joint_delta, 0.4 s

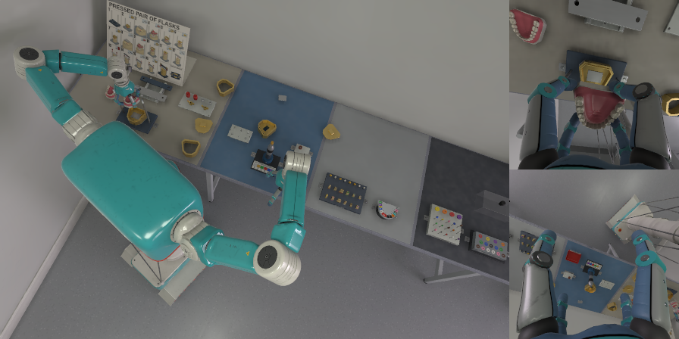R joints -16 134 31 112 -47 82 122, 338 -364 1282, 0 0 -100, 0 100 0, 126, tips 0 -73 123, 72 0 123, 0 72 123, -72 0 123. L joints 8 97 -27 126 -95 69 25, 290 447 1010, 0 -3 -100, 98 -20 0, 59, tips 0 37 122, 40 0 123, 0 -36 122, -40 0 123. Torso joints 582. Base. Camera -106 -476 2419, 35 19 -92, 66 -75 10

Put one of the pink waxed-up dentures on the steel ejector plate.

R500499500500499500500500 L493409445460396494505485t500491498i480500495m500516496r520500495 B500500500
